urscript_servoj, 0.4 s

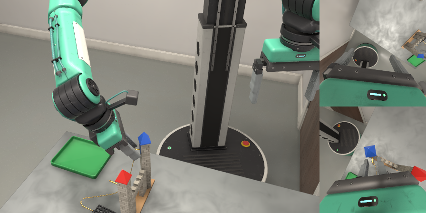R joints 33 47 -45 69 88 -78 -97, 576 -376 153, -10 50 -86, 98 19 0, 26. L joints 62 6 -70 78 -121 99 -115, 602 -57 317, 0 0 -100, 0 -100 0, 110. Torso joints 904. Camera 1121 -352 712, -78 6 -62, 7 100 0
servoj([0.5828, 0.8149, -0.7797, 1.2077, 1.5434, -1.3572, -1.6930]) # right
rq_move(195) # right
servoj([1.0800, 0.0976, -1.2230, 1.3615, -2.1179, 1.7252, -2.0083]) # left
rq_move(0) # left
set_torso([0.904])

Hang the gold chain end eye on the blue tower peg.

servoj([0.6116, 0.8334, -0.7886, 1.1600, 1.5747, -1.3791, -1.7414]) # right
rq_move(188) # right
servoj([1.0790, 0.0972, -1.2239, 1.3599, -2.1188, 1.7236, -2.0089]) # left
set_torso([0.905])
